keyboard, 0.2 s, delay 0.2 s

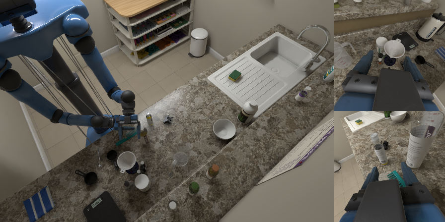R -282 1112 579, 90 42 14, 15 1 -99, 66. L -244 942 405, 3 50 -86, -100 0 -4, 88. Base. Camera 1215, -4 86 52, 100 4 0

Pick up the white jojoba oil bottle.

R> d17 f10 w9 q3 l1
